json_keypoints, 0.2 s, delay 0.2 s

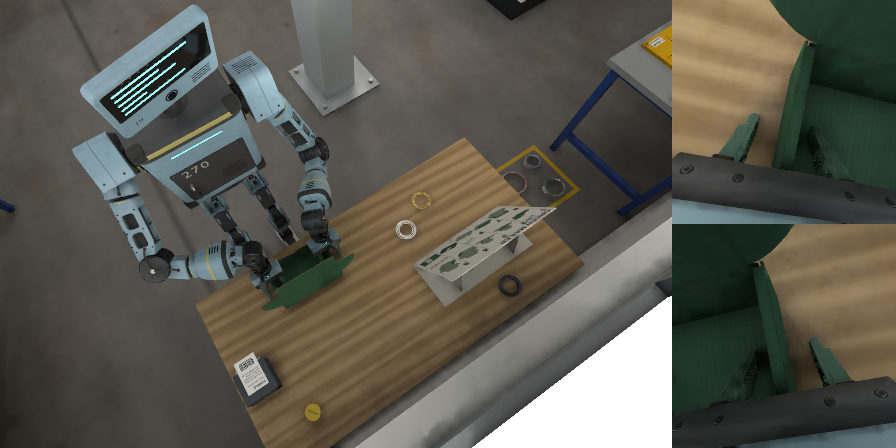R 483 -44 25, 47 -1 -88, -3 -100 -1, 60. L 492 191 25, 47 -2 -88, -3 -100 1, 60. Base. Camera 911 66 1435, -35 14 -93, 53 84 -7
{"right": {"points": [425.8, -42.9, 130.6, 483.7, -3.8, 25.0, 481.4, -84.1, 24.6]}, "left": {"points": [434.9, 193.0, 131.0, 490.6, 151.2, 25.6, 492.7, 230.8, 25.1]}, "base": [0.0, 0.0, 0.000]}

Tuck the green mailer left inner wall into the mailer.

{"right": {"points": [396.8, -45.7, 200.8, 451.9, -7.4, 93.5, 449.2, -87.6, 93.5]}, "left": {"points": [407.4, 196.3, 202.1, 458.6, 155.4, 94.0, 460.7, 235.0, 94.1]}, "base": [0.0, -0.1, 0.000]}
